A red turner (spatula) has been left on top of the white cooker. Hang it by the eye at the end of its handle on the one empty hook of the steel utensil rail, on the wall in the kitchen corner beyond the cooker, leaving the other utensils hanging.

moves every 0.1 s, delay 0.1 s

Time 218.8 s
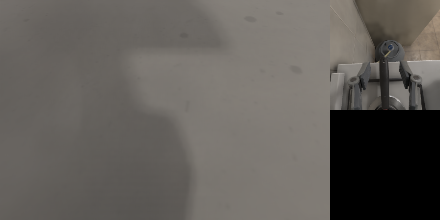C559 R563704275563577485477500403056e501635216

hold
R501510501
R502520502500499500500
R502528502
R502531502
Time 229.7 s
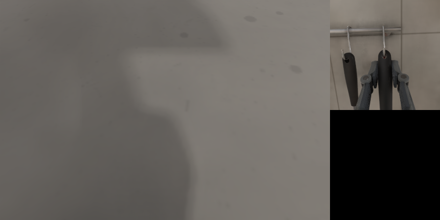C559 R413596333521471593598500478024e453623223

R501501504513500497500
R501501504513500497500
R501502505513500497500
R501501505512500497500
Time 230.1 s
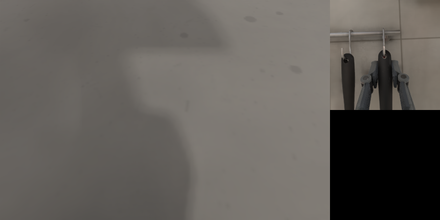C559 R414597335520452586598500478024e453621227

R501501504510500497500
hold
hold
hold
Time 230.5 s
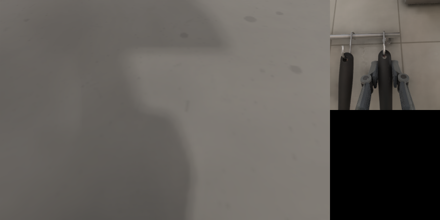C559 R414597336517440578598500478024e451616232

R500500500500500500526
hold
hold
hold
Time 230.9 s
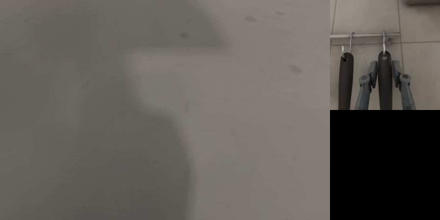C559 R414597336517440578598500478034e451616232

hold
hold
R499501497
R497503488
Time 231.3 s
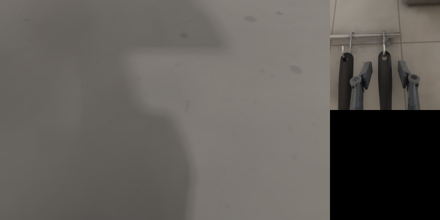C559 R414597336517440578598500478050e451616232

R495506476
R492510464
R490511458
R490512454
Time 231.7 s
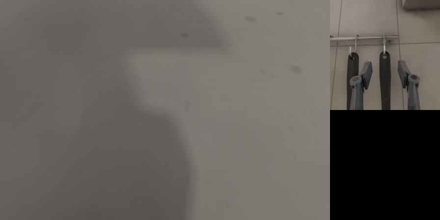C559 R412600327517441579598500478050e453622225

R491511456
R493509466
R495505478
R498502490
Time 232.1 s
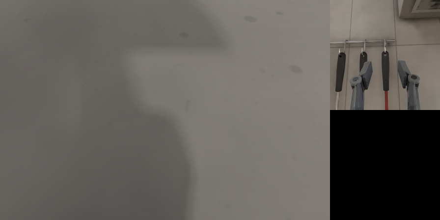C559 R408604309517441579598500478050e456629214

hold
hold
hold
hold
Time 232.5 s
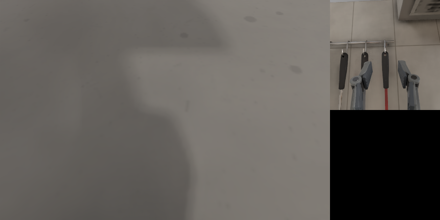C559 R408605307517440578598500478050e456629213

hold
hold
hold
hold
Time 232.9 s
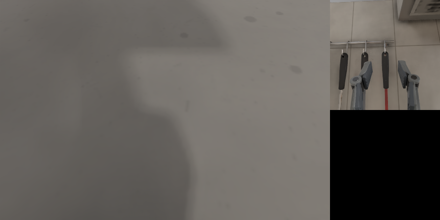C559 R408605307517440578598500478050e456629213

hold
hold
hold
hold
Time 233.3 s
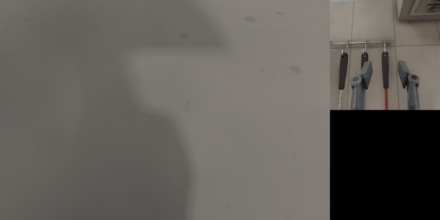C559 R408605307517440578598500478050e456629213

done
